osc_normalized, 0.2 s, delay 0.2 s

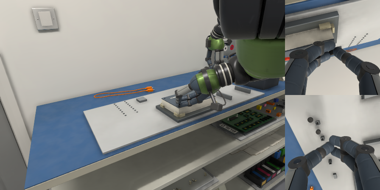R 474 -97 105, 0 0 -100, -99 14 0, 0, tips 0 -6 145, 12 3 146, -12 3 146. L 308 225 77, 72 16 -68, 9 95 31, 0, tips 0 10 145, 12 -4 146, -12 -10 147. Base. Camera -104 566 308, 84 -41 -36, -46 -89 -7

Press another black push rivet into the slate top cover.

[0.000, 0.000, 0.000, 0.000, 0.000, 0.000, 1.00, 0.000, 0.000, 0.000, 0.000, 0.000, 0.000, 0.000, 0.000, 0.000, 0.006, -0.004, -0.024, 0.000, 0.000, 0.000, 1.00, 0.000, 0.000, 0.000, 0.000, 0.000, 0.000, 0.000, 0.000, 0.000, 0.000, 0.000, 0.000]
